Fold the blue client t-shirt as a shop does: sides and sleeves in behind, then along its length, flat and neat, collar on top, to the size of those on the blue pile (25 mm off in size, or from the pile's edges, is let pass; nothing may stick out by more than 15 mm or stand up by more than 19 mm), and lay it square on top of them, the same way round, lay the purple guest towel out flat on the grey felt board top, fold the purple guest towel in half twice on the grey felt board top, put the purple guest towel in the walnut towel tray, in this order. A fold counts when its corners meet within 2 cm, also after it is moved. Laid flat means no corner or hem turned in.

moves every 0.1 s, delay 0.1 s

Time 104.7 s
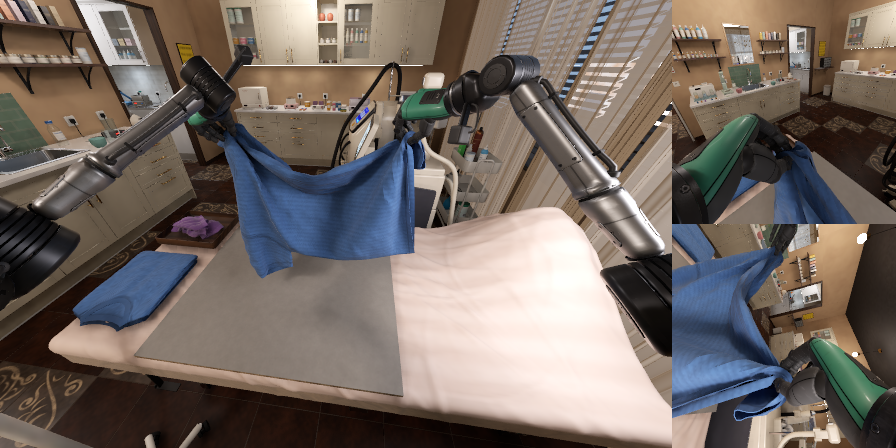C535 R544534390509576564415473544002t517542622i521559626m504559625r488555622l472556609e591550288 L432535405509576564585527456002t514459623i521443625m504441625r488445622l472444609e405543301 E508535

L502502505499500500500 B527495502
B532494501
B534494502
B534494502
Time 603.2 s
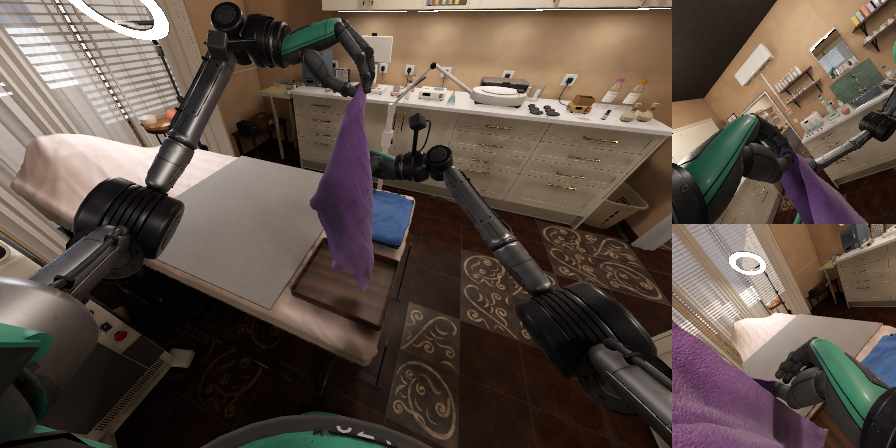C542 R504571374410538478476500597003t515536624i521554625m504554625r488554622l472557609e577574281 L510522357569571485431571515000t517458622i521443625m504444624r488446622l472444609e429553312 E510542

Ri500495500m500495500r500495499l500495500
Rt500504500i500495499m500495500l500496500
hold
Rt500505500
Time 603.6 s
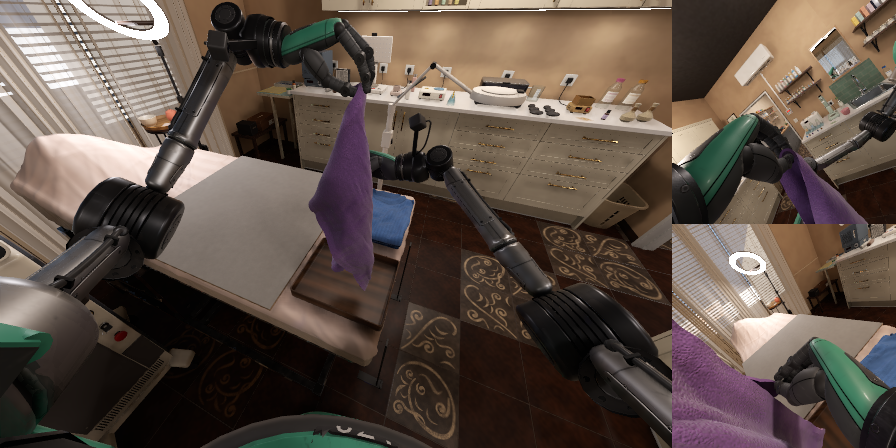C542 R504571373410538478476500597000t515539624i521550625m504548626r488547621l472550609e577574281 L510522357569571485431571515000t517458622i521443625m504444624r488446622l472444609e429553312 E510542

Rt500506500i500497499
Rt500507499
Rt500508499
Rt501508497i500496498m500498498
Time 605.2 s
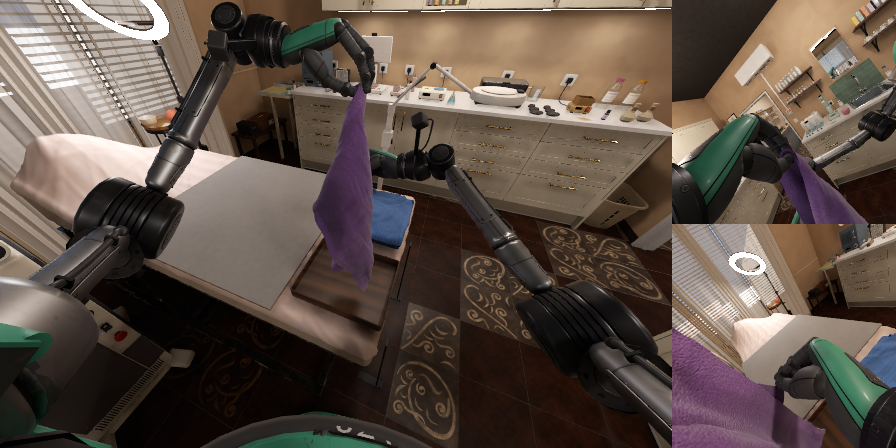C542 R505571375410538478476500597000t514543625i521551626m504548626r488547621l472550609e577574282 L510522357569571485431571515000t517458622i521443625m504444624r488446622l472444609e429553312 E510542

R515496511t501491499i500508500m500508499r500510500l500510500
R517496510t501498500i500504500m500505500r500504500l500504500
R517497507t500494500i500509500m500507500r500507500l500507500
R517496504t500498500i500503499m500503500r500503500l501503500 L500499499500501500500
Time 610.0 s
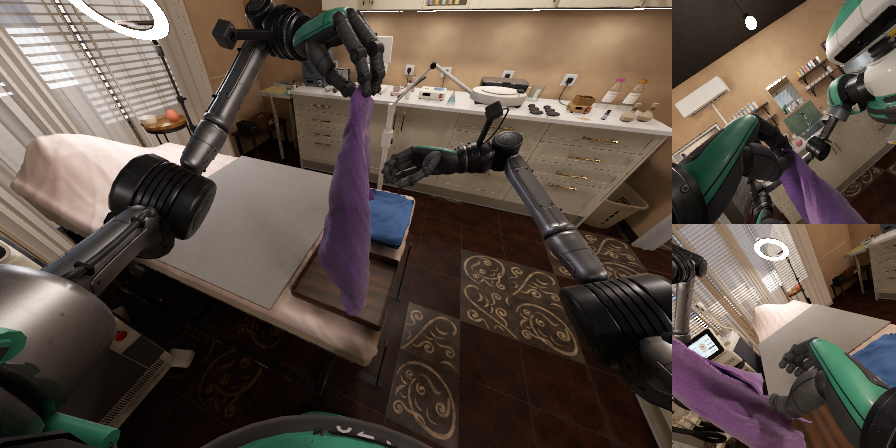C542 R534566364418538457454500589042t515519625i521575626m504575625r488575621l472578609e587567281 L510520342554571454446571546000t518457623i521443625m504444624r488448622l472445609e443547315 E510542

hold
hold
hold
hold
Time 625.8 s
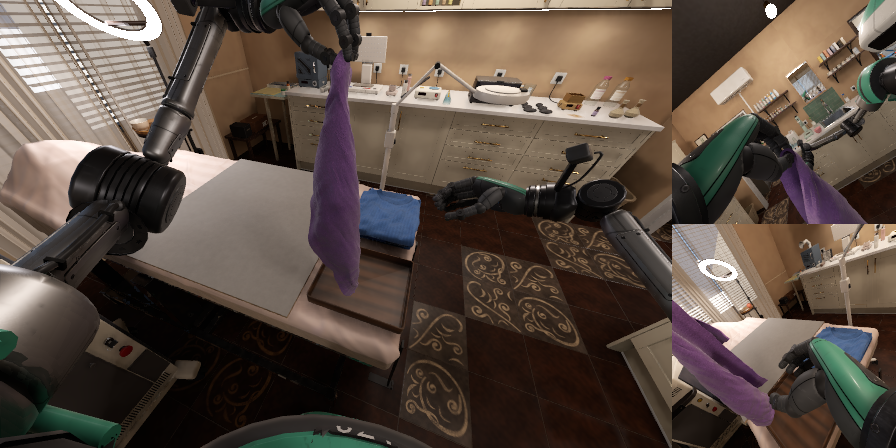C542 R560574347412547493492500600040t515520625i521574626m504574625r488575621l472577609e611577245 L503511351564571469436571530000t518457623i521443625m504444624r488448622l472445609e433543314 E510542

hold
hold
B499501499
B496508497
B490518493
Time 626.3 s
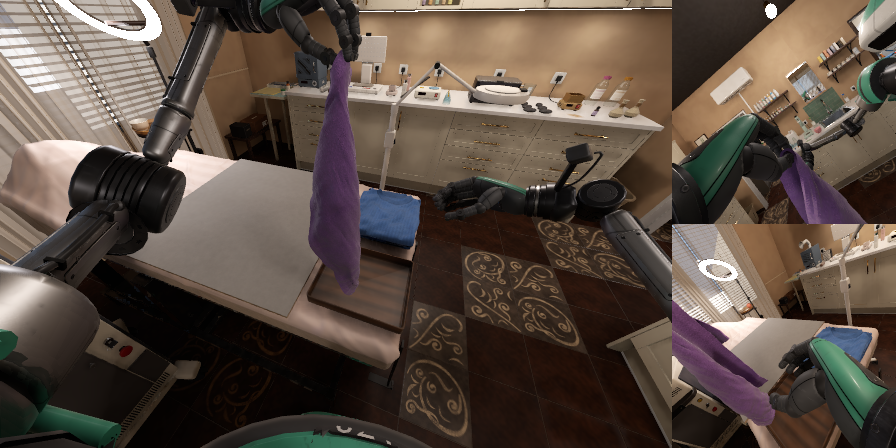C542 R560575347412547493492500600040t515520625i521574626m504574625r488575621l472577609e611577245 L503511351564571469436571530000t518457623i521443625m504444624r488448622l472445609e433543314 E510542

B485528490
B481533488
B482533488
B485528489
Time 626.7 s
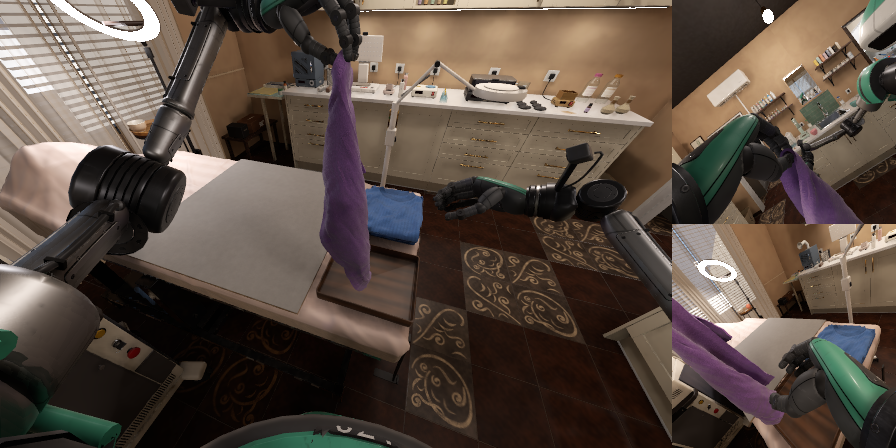C542 R560574347412547493492500600040t515520625i521574626m504574625r488575621l472577609e613577247 L503511351564571469436571530000t518457623i521443625m504444624r488448622l472445609e435543315 E510542

B490518493
B496508497
B500508497
B502517494
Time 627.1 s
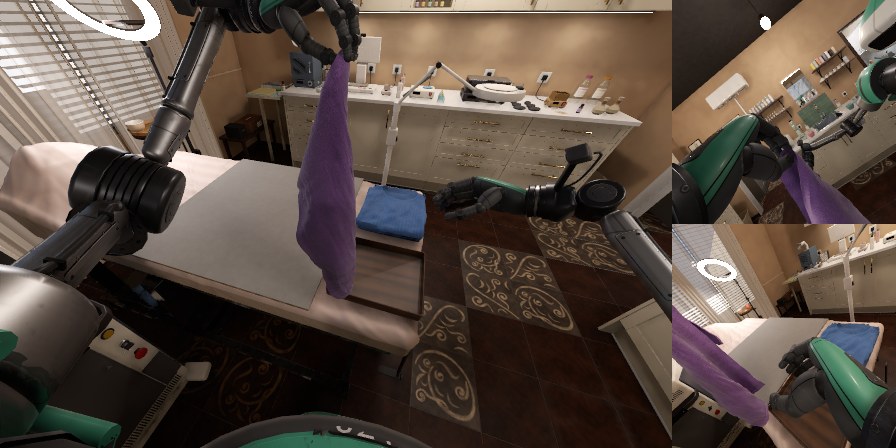C542 R560574347412547493492500600040t515520625i521574626m504574625r488575621l472577609e612577246 L503511351564570470436571530000t518457623i521443625m504444624r488448622l472445609e434544315 E510542

B503529490
B504540487
B504550484
B504556482
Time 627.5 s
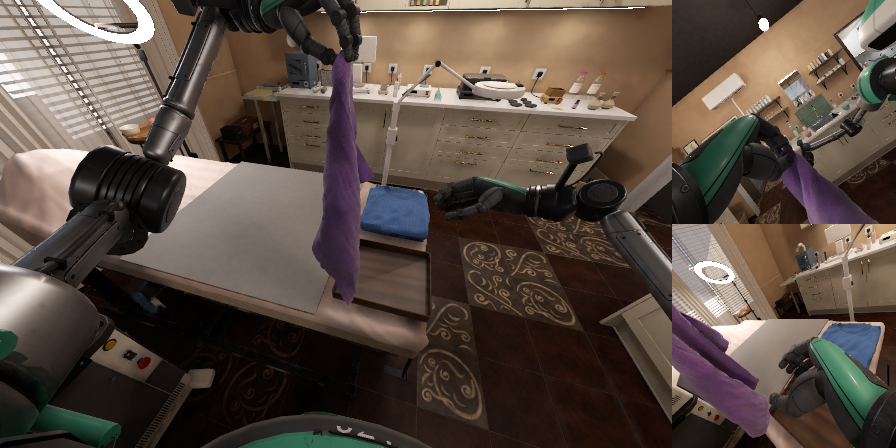C542 R560575347412547493492500600040t515520625i521574626m504574625r488575621l472577609e613577246 L503511351564571469436571530000t518457623i521443625m504444624r488448622l472445609e435543314 E510542

B505558480
B505558479
B505557480
B505553482
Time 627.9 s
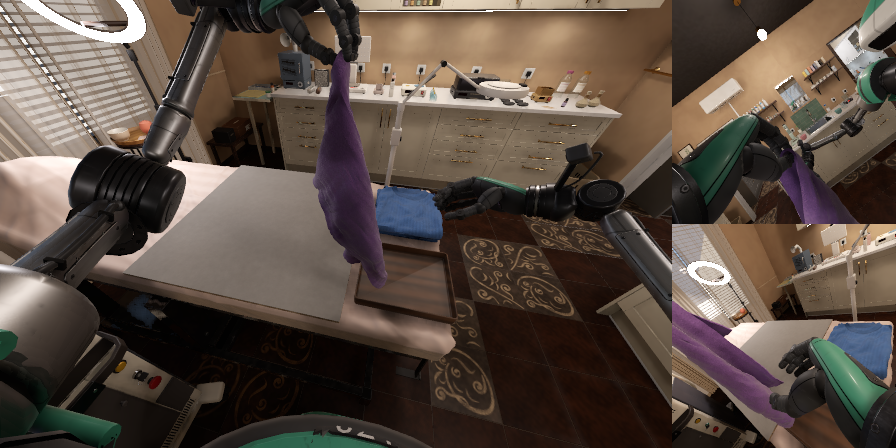C542 R560575347412547493492500600040t515520625i521574626m504574625r488575621l472577609e614577245 L503511351564571469436571530000t518457623i521443625m504444624r488448622l472445609e436543313 E510542

B504547484
B503539487
B502530490
B502518494
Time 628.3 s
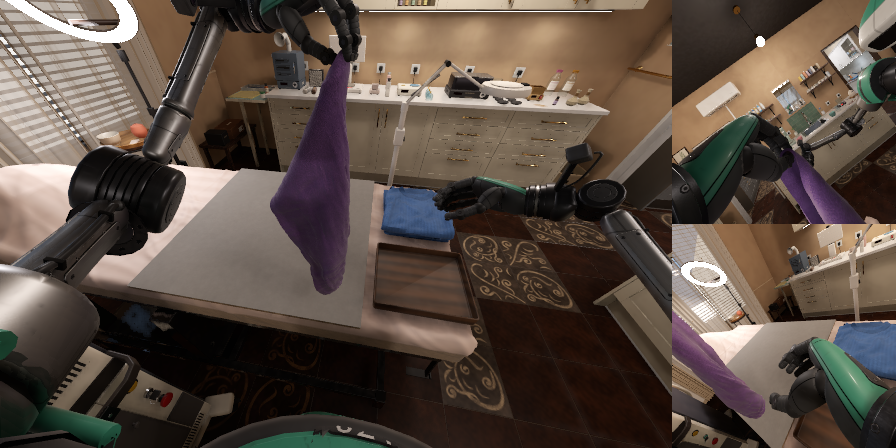C542 R560574347412548493492500600040t515520625i521574626m504574625r488575621l472577609e614577245 L503511351564570469437571530000t518457623i521443625m504444624r488448622l472445609e436543313 E510542

hold
hold
hold
hold
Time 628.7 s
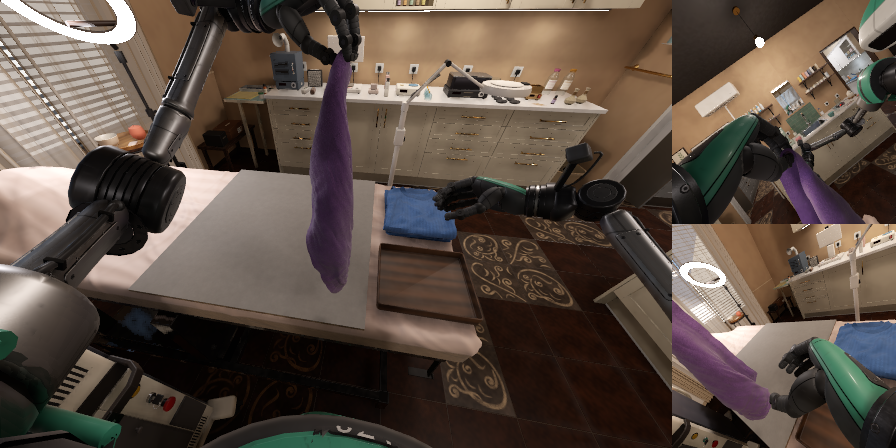C542 R560575347412547493492500600040t515520625i521574626m504574625r488575621l472577609e611577245 L503511351564571469436571530000t518458623i521443625m504444624r488448622l472445609e433543314 E510542

hold
hold
hold
hold
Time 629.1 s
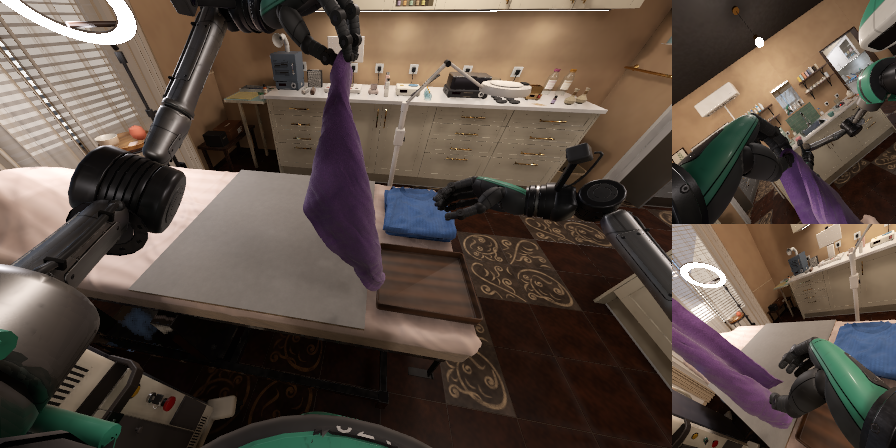C542 R560574347412547493492500600040t515520625i521574626m504574625r488575621l472577609e612577245 L503511351564571469436571530000t518457623i521443625m504444624r488448622l472445609e434543314 E510542

hold
hold
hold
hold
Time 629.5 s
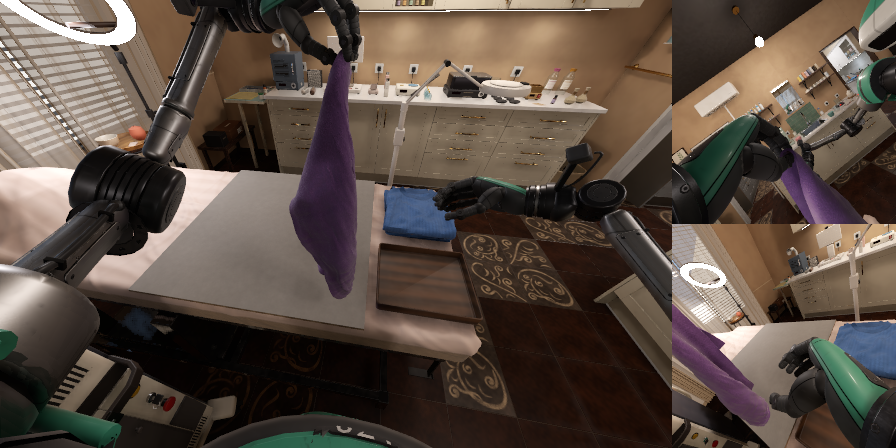C542 R560575347412547493492500600040t515520625i521574626m504574625r488575621l472577609e611577245 L503511351564571469436571530000t518457623i521443625m504444624r488448622l472445609e433543314 E510542

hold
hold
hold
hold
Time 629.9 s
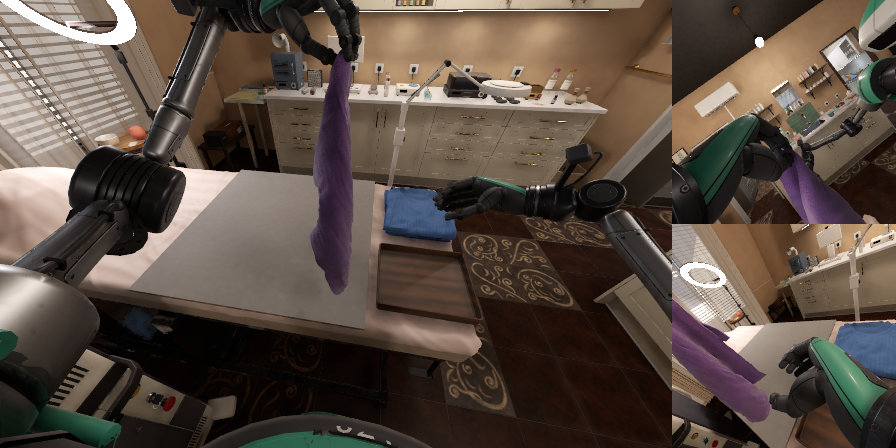C542 R560574347412547493492500600040t515520625i521574626m504574625r488575621l472577609e611577245 L503511351564571469436571530000t518458623i521443625m504444624r488448622l472445609e434543314 E510542

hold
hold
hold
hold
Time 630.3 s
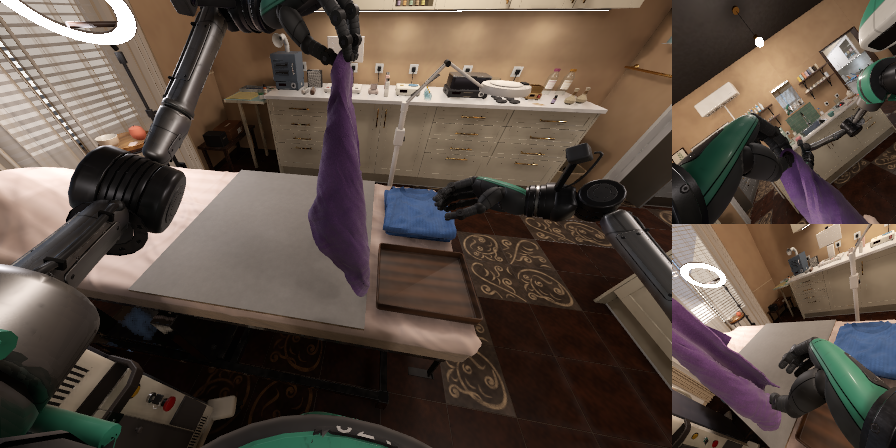C542 R560574347412547493492500600040t515520625i521574626m504574625r488575621l472577609e611577245 L503511351564571469436571530000t518457623i521443625m504444624r488448622l472445609e433543314 E510542

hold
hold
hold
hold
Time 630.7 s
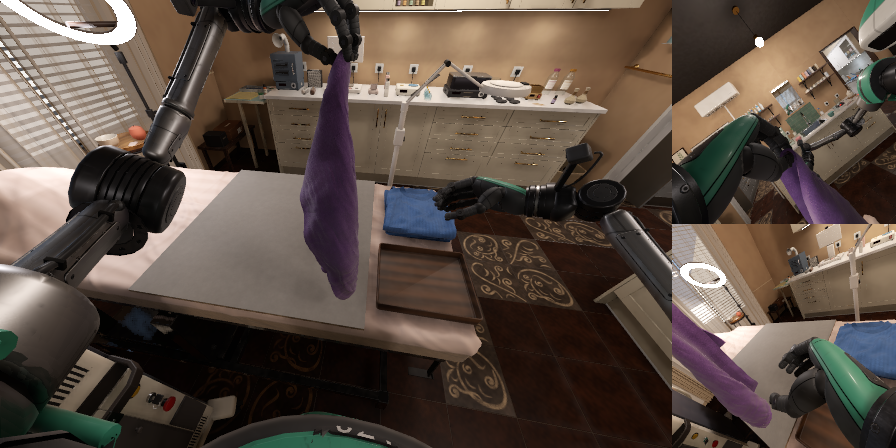C542 R560574347412547493492500600040t515520625i521574626m504574625r488575621l472577609e611577245 L503511351564571469436571530000t518457623i521443625m504444624r488448622l472445609e433543314 E510542

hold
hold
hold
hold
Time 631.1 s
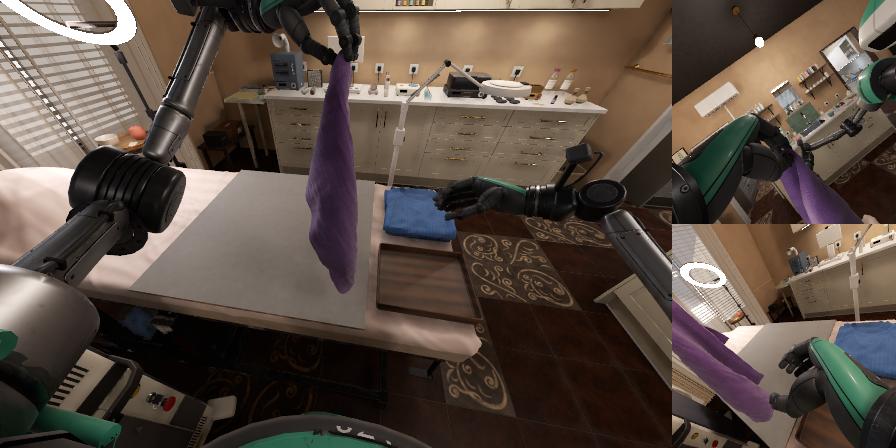C542 R560574347412547493492500600040t515520625i521574626m504574625r488575621l472577609e611577245 L503511351564571469436571530000t518458623i521443625m504444624r488448622l472445609e433543314 E510542

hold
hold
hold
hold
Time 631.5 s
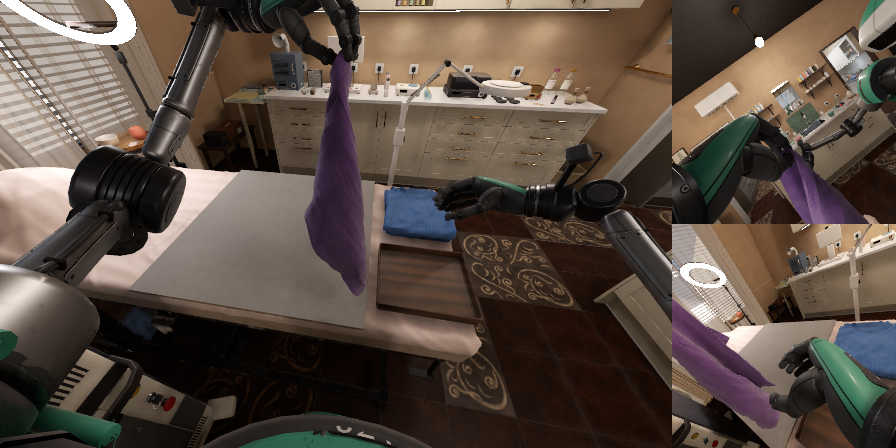C542 R560574347412547493492500600040t515520625i521574626m504574625r488575621l472577609e611577245 L503511351564571469436571530000t518458623i521443625m504444624r488448622l472445609e433543314 E510542

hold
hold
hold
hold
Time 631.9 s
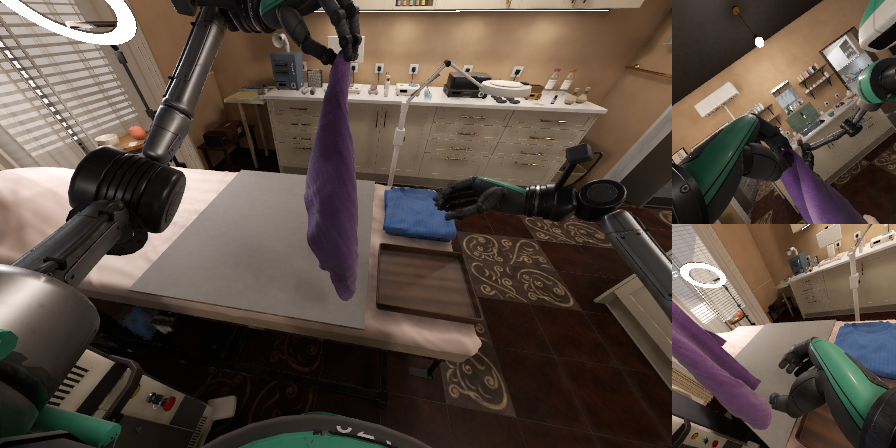C542 R560574347412547493492500600040t515520625i521574626m504574625r488575621l472577609e611577245 L503511351564571469436571530000t518457623i521443625m504444624r488448622l472445609e433543314 E510542

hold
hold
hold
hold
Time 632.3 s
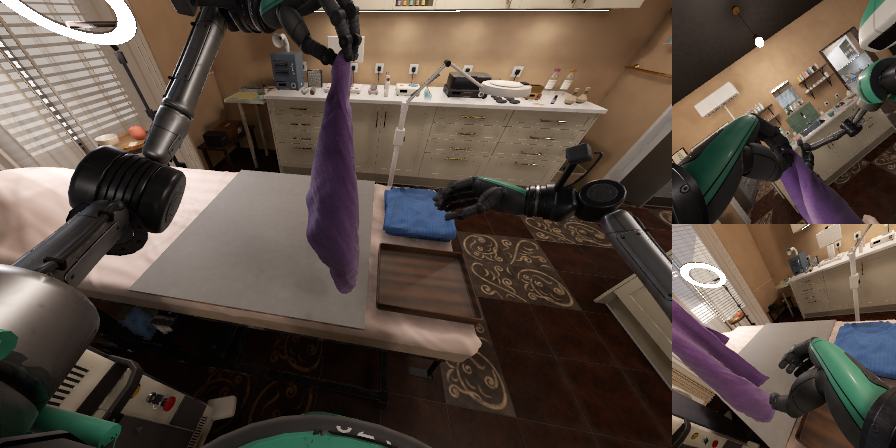C542 R560574347412547493492500600040t515520625i521574626m504574625r488575621l472577609e611577245 L503511351564571469436571530000t518458623i521443625m504444624r488448622l472445609e433543314 E510542

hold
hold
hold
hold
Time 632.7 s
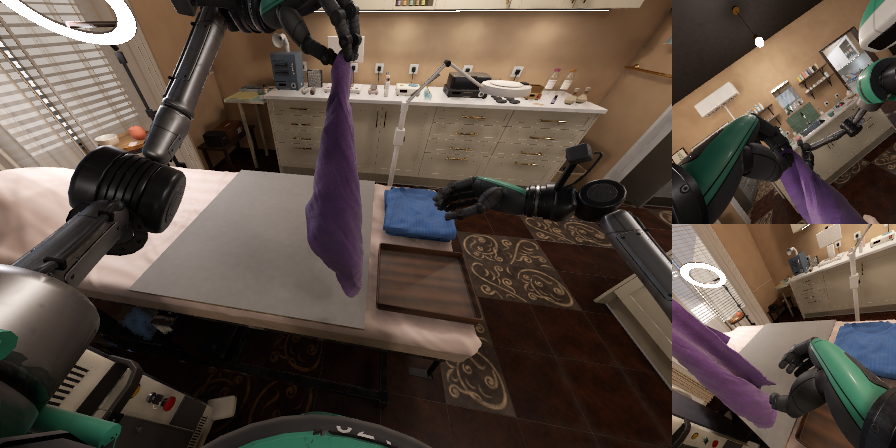C542 R560574347412547493492500600040t515520625i521574626m504574625r488575621l472577609e611577245 L503511351564571469436571530000t518458623i521443625m504444624r488448622l472445609e433543314 E510542

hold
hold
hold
L496500500500499500500
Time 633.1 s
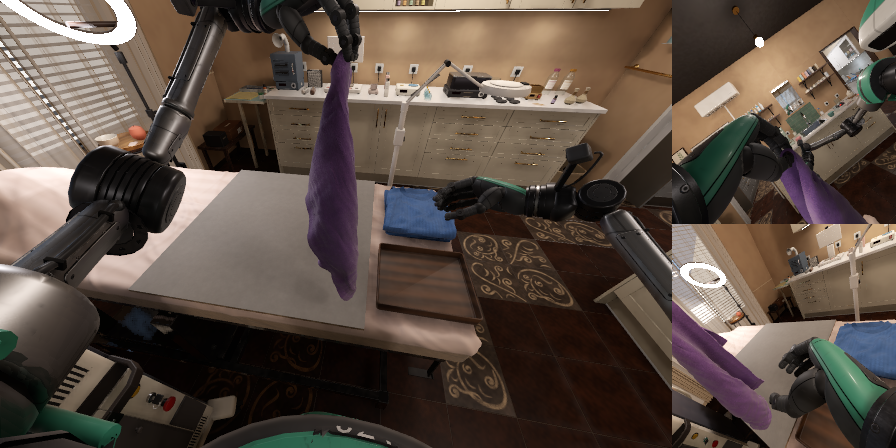C542 R560574347412547493492500600040t515520625i521574626m504574625r488575621l472577609e611577245 L503511351564571469436571530000t518457623i521443625m504444624r488448622l472445609e433543314 E510542

L491500501
L485501502500497500500
L480501503500496500500
L475502504500496500500
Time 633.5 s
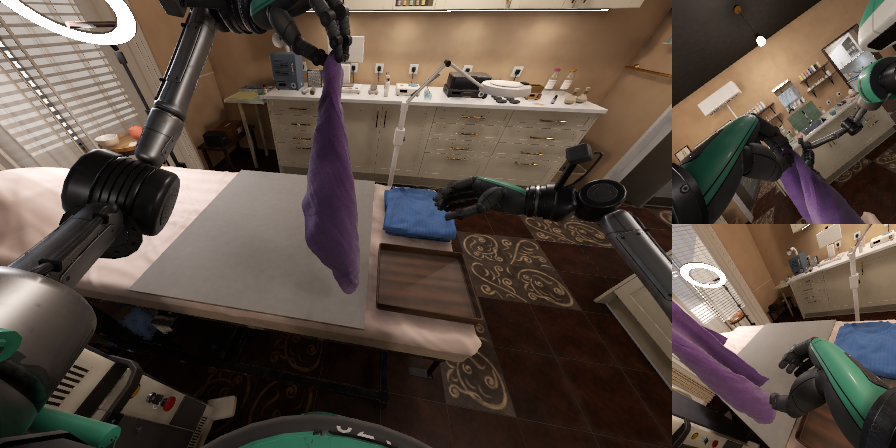C542 R560575347412547493492500600040t515520625i521574626m504574625r488575621l472577609e611577245 L498511351565571472435571528000t518458623i521443625m504444624r488448622l472445609e431544314 E510542

L473502504500496500500
L472502504500495500500
L472502504500495500500
L471502504500495500500
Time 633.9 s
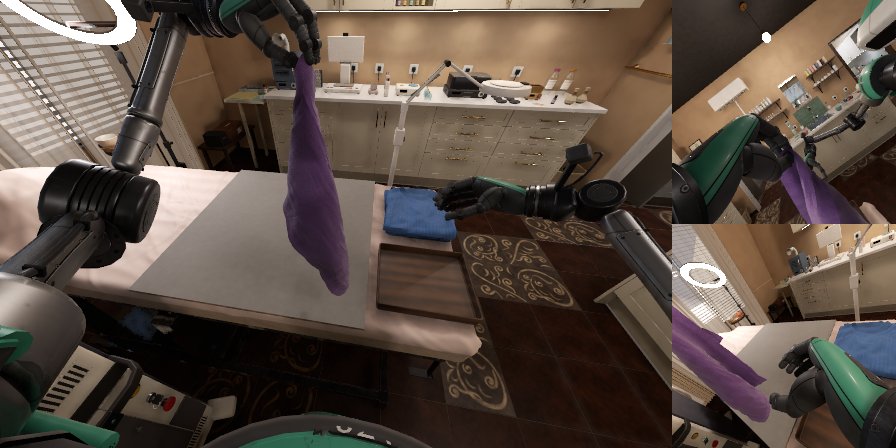C542 R560574347412547493492500600040t515520625i521574626m504574625r488575621l472577609e611577245 L487512353567571476434571524000t518458623i521443625m504444624r488448622l472445609e424546312 E510542

L472502504500495501500
L474502504500496501500
L478501503500497500500e486498494
L484501502500497500500
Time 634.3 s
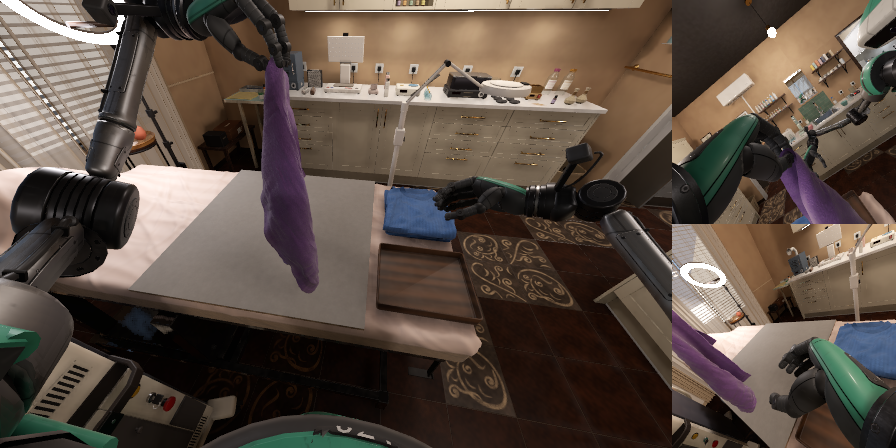C542 R560574347412547493492500600040t515520625i521574626m504574625r488575621l472577609e611577245 L476513355568571480432570520000t518458623i521443625m504444624r488448622l472445609e418547309 E510542

L489500502
L494500501500499500500
hold
hold
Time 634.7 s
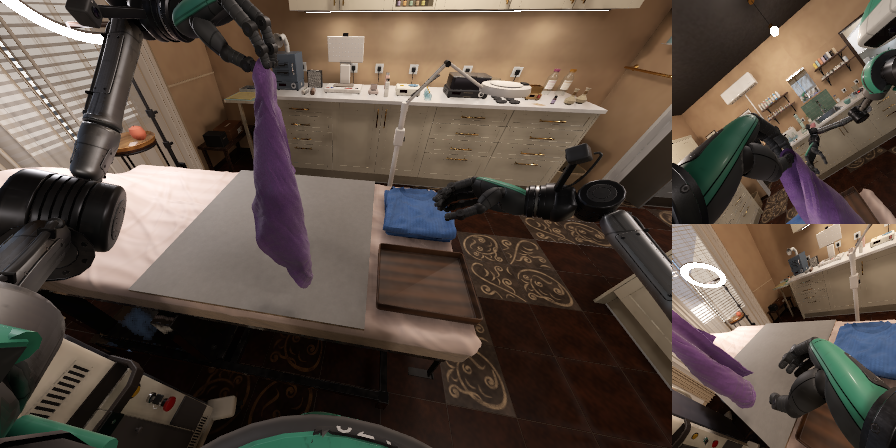C542 R560575347412547493492500600040t515520625i521574626m504574625r488575621l472577609e611577245 L472514356568571482432571518000t518458623i521443625m504444624r488448622l472445609e415547308 E510542

hold
hold
R500501500 L500501500
R500506500e497510501 L500506500e507511503
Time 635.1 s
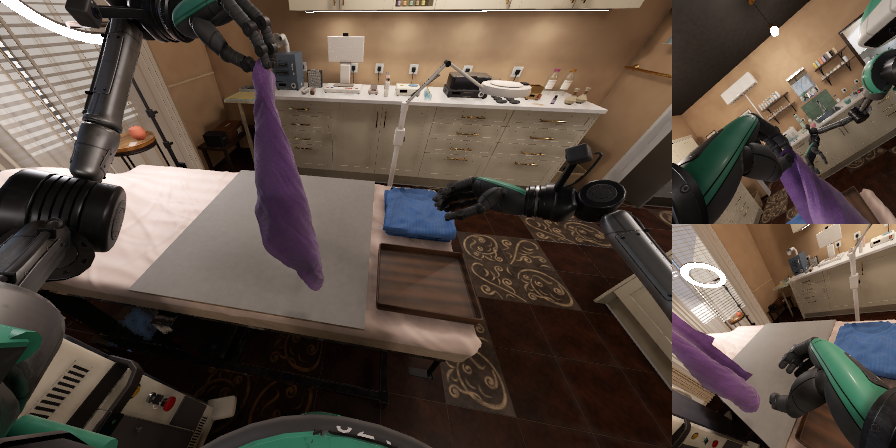C542 R560575347412547493492500600040t515520625i521574626m504574625r488575621l472577609e611577245 L472514356568571482431571518000t518458623i521443625m504444624r488448622l472445609e415547308 E510542

R500513500e496520502 L500513500e512522506
R500522500e496529502 L501522501e514530507
R500526501e495531502 L501525501e512533506
R500527500e495530501 L501526501e510532505
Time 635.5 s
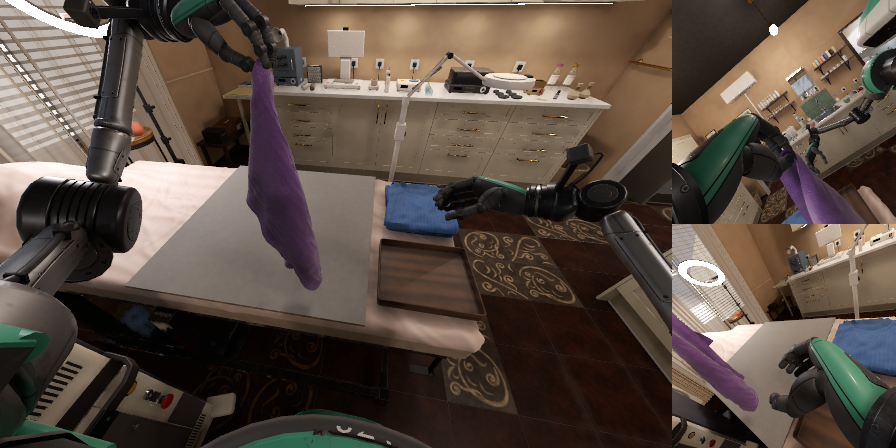C543 R560575346412547493492500600040t515520625i521574626m504574625r488575621l472577609e610578245 L472514356568571482432571518000t518458623i521443625m504444624r488448622l472445609e418549308 E510542

R500523500e497527501 L500523500e507528504
R500520499e499525502 L499520499e506525505
R500521499e499525502 L499521499e506526505
R500520500e499525502 L500520500e506526505
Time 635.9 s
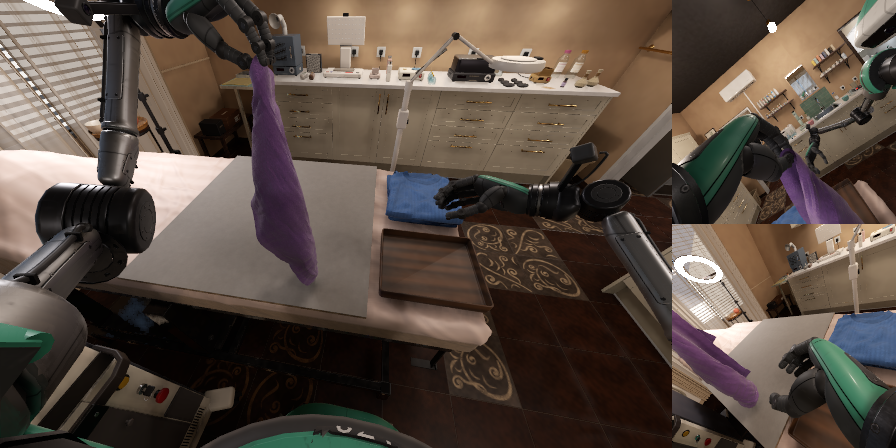C544 R559576344412547493492500600040t515520625i521574626m504574625r488575621l472577609e608580243 L472515353568571482432571518000t518458623i521443625m504444624r488448622l472445609e421552308 E510542

R500520500e500524502 L501520500e505525505
R500519500e500524502 L500519500e505525505
R500519500e500524502 L500518499e505525506
R499516499e500525503 L500516499e506524507
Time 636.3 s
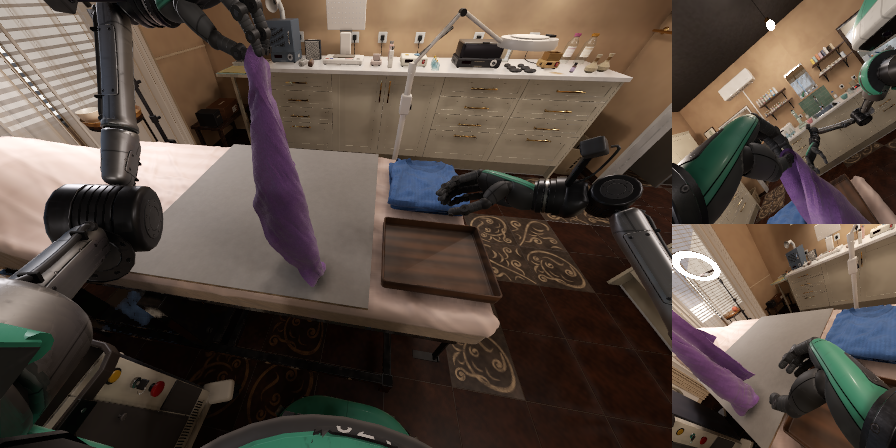C546 R559575342412547493492500600040t515520625i521574626m504574625r488575621l472577609e607581240 L471514351568571482431571518000t518458623i521443625m504444624r488448622l472445609e423553307 E510542

R500511499e501523504 L500511498e506520507
Re500513503 L500504498e506511505
Le504503502
hold
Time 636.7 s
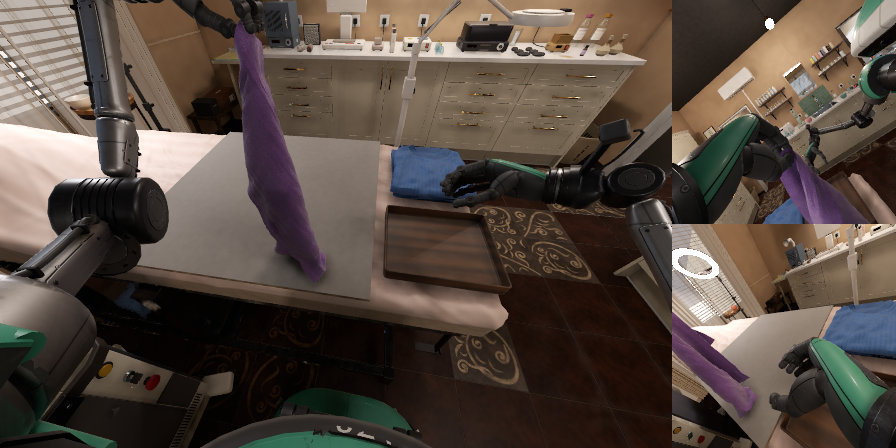C547 R558571339412547493492500600040t515520625i521574626m504574625r488575621l472577609e607582239 L471510348568571482432571518000t518458623i521443625m504444624r488448622l472445609e425554307 E510542

hold
hold
hold
R501501501 L502504501
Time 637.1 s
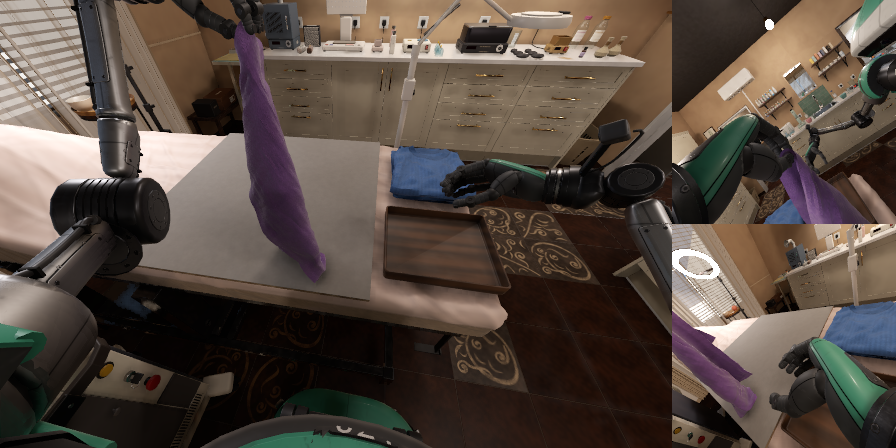C547 R558572339412547493492500600040t515520625i521574626m504574625r488575621l472577609e607582239 L471511348568571482432571518000t518458623i521443625m504444624r488448622l472445609e425554307 E510542

R502501502 L506506500500500501500e496503497
R503501503 L511510499501500502500e493505496
R504502504 L514514500e496508496
R505504505 L517518500500500502500
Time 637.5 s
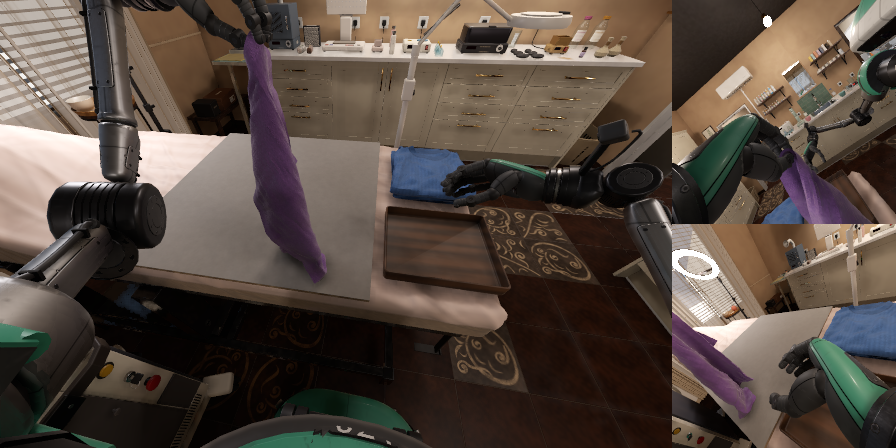C547 R559572340412547493492500600040t515520625i521574626m504574625r488575621l472577609e607582240 L474514348567572483430569518000t518458623i521443625m504444624r488448622l472445609e424555307 E510542

R506504506 L519518500500500502500
R506504506 L521519499501500503500
R506504506 L522519499501500503500
R506504506 L521518498
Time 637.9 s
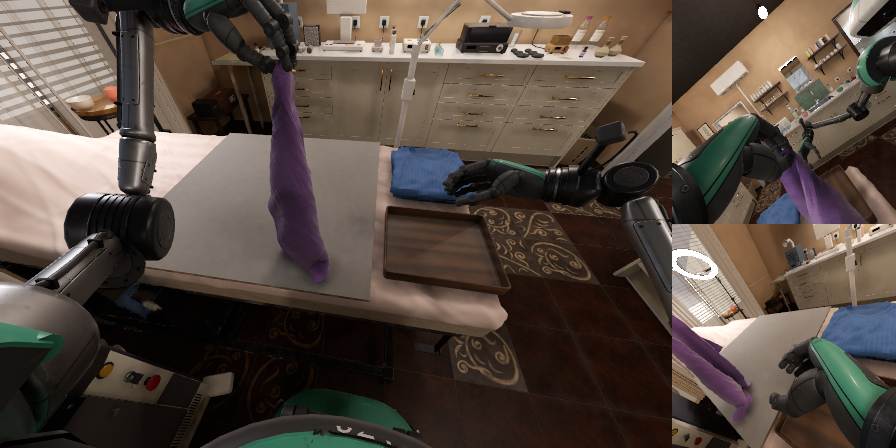C547 R562574342412547493492500600040t515520625i521574626m504574625r488575621l472577609e606582242 L482522348565574483428567519000t518458623i521443625m504444624r488448622l472445609e425559305 E510542

R507504507 L521518498500500502500
R507504507 L522518499501499502500
R506504507 L522518498501499502500
R506504506 L522517497500500502500m500502500
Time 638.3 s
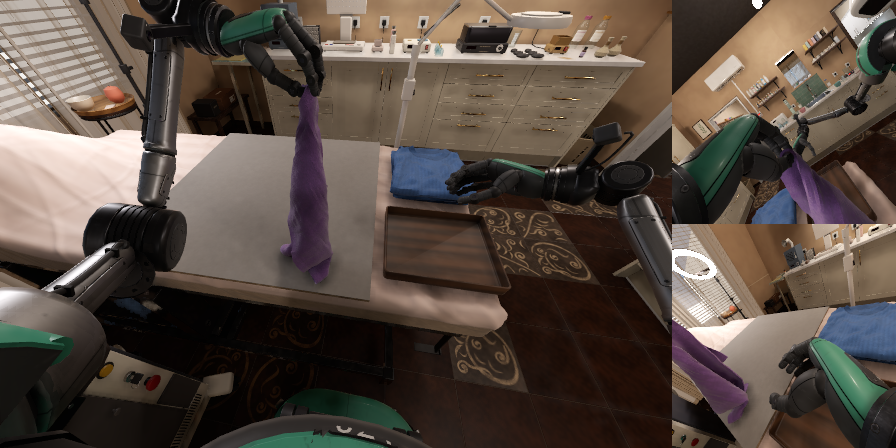C547 R564575345412547493492500600040t515520625i521574626m504574625r488575621l472577609e605582244 L491529347562577485426564519000t518458623i521443625m504444624r488448622l472445609e428564304 E510542

R506504506 L522516497
R506505506 L523517497500500501500t499491497
R507505506 L522516496501500501500i499507498l500501500
R507505506 L523516495501500502500m501502499r500501500
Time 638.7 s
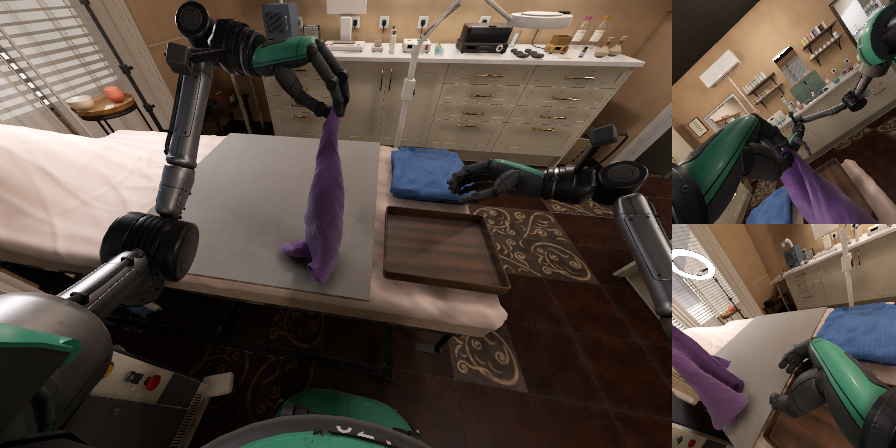C547 R567577348412547493492500600040t515520625i521574626m504574625r488575621l472577609e605581246 L500537346561578484424563519000t518458623i521443625m504444624r488448622l472445609e431568303 E510542

R506505507 L523516495i500508497
R506506507 L523516495500500501500t499490496i500508497m500503499
R506506507 L522515495500500501500
R506506506 L522515496501500502500
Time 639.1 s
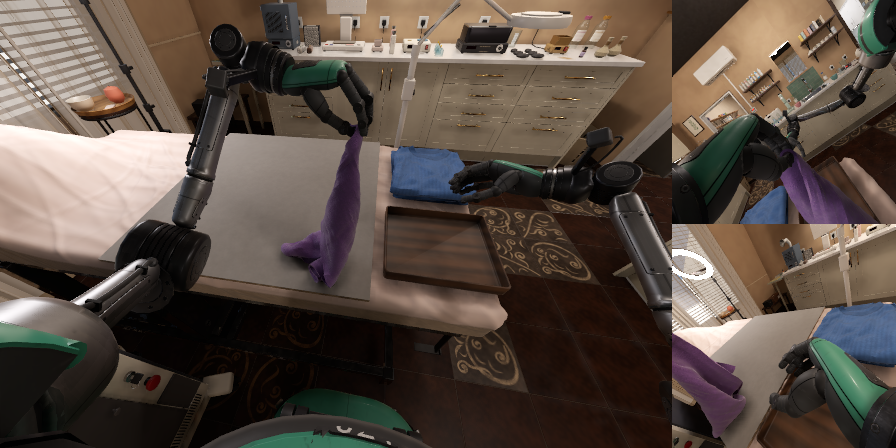C547 R570580351412547493492500600040t515520625i521574626m504574625r488575621l472577609e604581249 L510543344559579485423561519000t518458623i521443625m504444625r488448622l472446609e435572302 E510542

R505506506 L523516496
R505507507 L524516496
R505507507500499500500 L523515496500500501500
R505507506 L521513496501500502500
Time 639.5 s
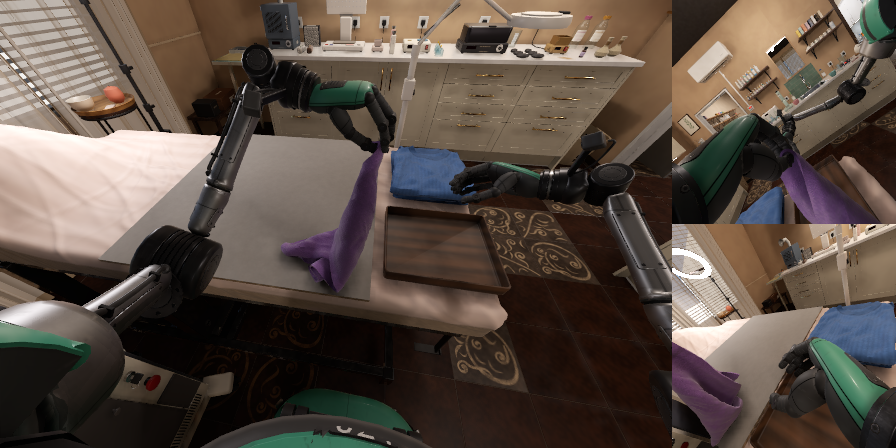C547 R572582354412547493492500600040t515520625i521574626m504574625r488575621l472577609e603580252 L519550343557580485422559520000t518458623i521443625m504445624r488448622l472446609e439574301 E510542

R504506505 L517511497
R503505504 L514509497
R502503503 L509506498500499501500
L504503499
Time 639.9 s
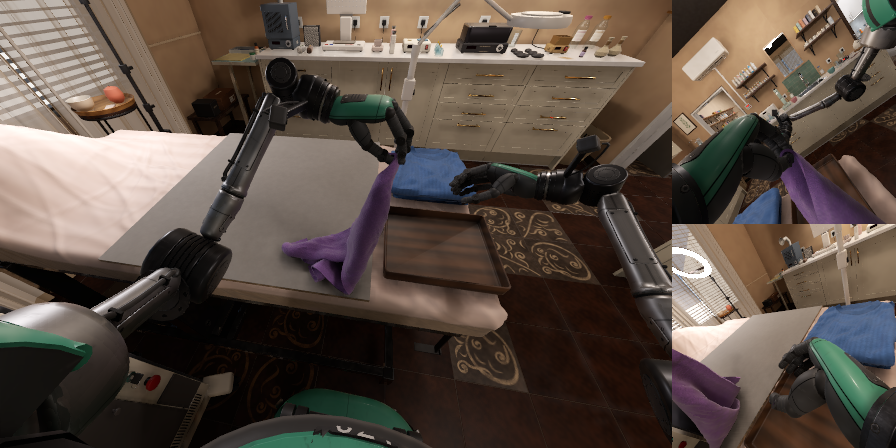C547 R574585356412547492491500600040t515520625i521574626m504574625r488575621l472577609e601579254 L526555341556582486421558521000t518458623i521443625m504445624r488448622l472446609e442576300 E510542

R500501500499500500500 L501500500500500500500
hold
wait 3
R499499500 L500500499
hold
